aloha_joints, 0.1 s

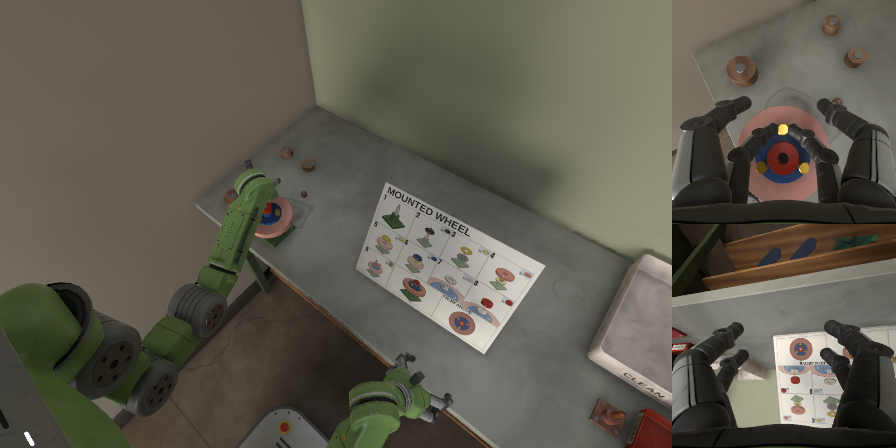R joints -6 -48 63 105 135 106 69, 453 -209 121, 54 -14 -83, 18 98 -5, 90, tips 19 -53 146, 18 53 146, -18 53 147, -18 -53 147. L joints 18 -3 67 48 6 -99 159, 590 476 146, 31 53 -79, 87 -50 0, 73, tips 18 44 146, 18 -45 147, -18 -13 150, -18 12 149. Torso joints 738. Base. Camera 242 -231 1017, 38 42 -82, 65 -75 -8
[0.322, -0.054, 1.171, 0.834, 0.103, -1.723, 2.776, 0.58, 0.018, 0.044, 0.146, 0.018, -0.045, 0.147, -0.018, -0.013, 0.150, -0.018, 0.012, 0.149, -0.097, -0.834, 1.100, 1.827, 2.363, 1.853, 1.199, 0.71, 0.019, -0.053, 0.146, 0.018, 0.053, 0.146, -0.018, 0.053, 0.147, -0.018, -0.053, 0.147, 0.738, 0.000, 0.000, 0.000]

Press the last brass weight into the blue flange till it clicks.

[0.319, -0.057, 1.162, 0.834, 0.094, -1.708, 2.777, 0.57, 0.018, 0.044, 0.146, 0.018, -0.045, 0.147, -0.018, 0.001, 0.144, -0.018, -0.002, 0.144, -0.097, -0.833, 1.100, 1.827, 2.363, 1.853, 1.199, 0.71, 0.019, -0.053, 0.146, 0.018, 0.054, 0.146, -0.018, 0.054, 0.146, -0.018, -0.053, 0.147, 0.738, 0.000, 0.000, 0.000]
